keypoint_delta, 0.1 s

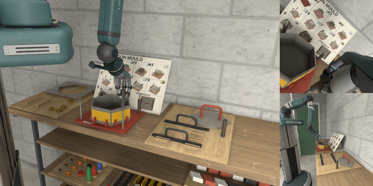R -65 378 974, 0 100 0, 53 0 85, 9, tips 15 35 125, 22 59 126, 4 59 125. Base. Camera 553, 1 35 94, 100 -3 0

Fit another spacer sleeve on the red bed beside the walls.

R500504500505500507496500492t502512496i499492497m500496498 B500500500
